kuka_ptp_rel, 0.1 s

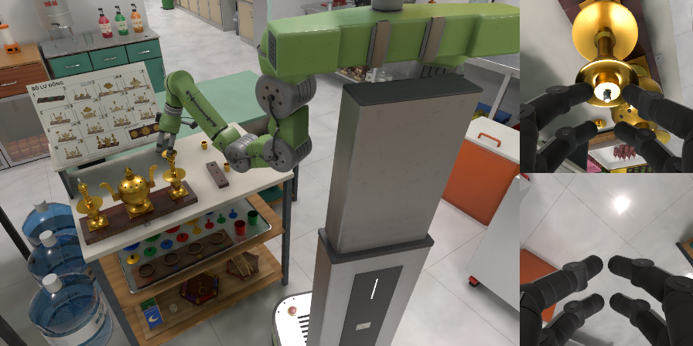R joints 44 -17 57 88 120 154 8, 388 -465 205, 22 -10 -97, 42 91 0, 3, tips 19 -10 146, 18 10 146, -18 10 147, -18 -10 147. L joints 40 -3 54 76 103 147 66, 394 553 232, 0 36 -93, -100 8 3, 23, tips 18 20 146, 18 -19 146, -18 -15 145, -18 15 145. Torso joints 767. Base. Camera -675 404 901, 78 -14 -61, -20 -98 -3

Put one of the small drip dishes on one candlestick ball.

R: GRIP(3.6)
L: GRIP(33.2)
L: SET_thumb({thumb_x 0.9, thumb_y 1.8, thumb_z -0.5})
L: SET_middle({middle_x 0.0, middle_y -1.0, middle_z -0.1})
